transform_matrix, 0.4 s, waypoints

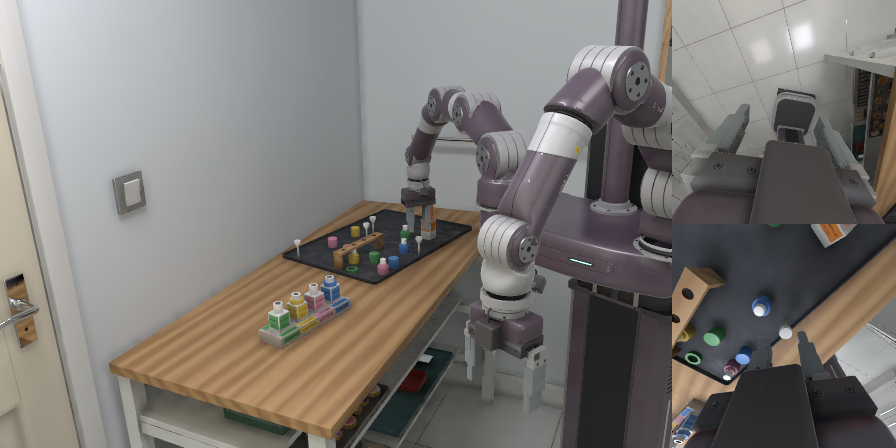R -120 -668 99, 1 0 -100, -93 36 -1, 39. L 481 172 212, 0 0 -100, 0 -100 0, 94. Base. Camera 1115 688 742, -53 -78 -32, -81 58 -5
right matrix: -0.356 -0.934 0.006 -0.120 -0.934 0.356 -0.005 -0.668 0.003 -0.007 -1.000 0.099; gripper: 0.039
left matrix: 1.000 0.000 -0.002 0.481 0.000 -1.000 0.002 0.172 -0.002 -0.002 -1.000 0.212; gripper: 0.094
base: 0.000 0.000 0.000

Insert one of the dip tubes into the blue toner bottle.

right matrix: -0.354 -0.935 0.003 -0.124 -0.935 0.354 -0.008 -0.668 0.006 -0.006 -1.000 0.068
left matrix: 1.000 0.000 -0.003 0.482 0.000 -1.000 0.002 0.172 -0.003 -0.002 -1.000 0.212
